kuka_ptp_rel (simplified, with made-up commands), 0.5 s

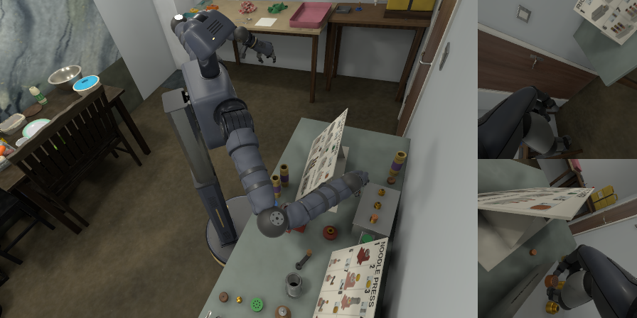R joints -8 68 -6 104 84 -44 -61, 472 -401 976, 31 -17 -93, 49 87 0, 10, tips 15 28 124, 16 63 125, 6 45 65, -10 42 58, -22 41 52. L joints 47 110 -52 138 67 -42 8, 399 399 1172, 22 36 -91, -85 53 0, 32, tips 15 -15 124, 15 -79 126, 6 -43 74, -10 -41 66, -22 -39 59. Torso joints 840. Base. Camera -28 -922 1963, 8 67 -74, 95 -28 -15

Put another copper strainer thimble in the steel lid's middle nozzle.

R: PTP_REL {A1 16.08, A2 -5.32, A3 -6.71, A4 -13.16, A5 -4.07, A6 -4.88, A7 2.43}
R: GRIP(0.0)
L: PTP_REL {A1 0.06, A2 0.28, A3 -0.18, A4 0.09, A5 0.04, A6 0.28, A7 -0.04}
L: GRIP(31.4)
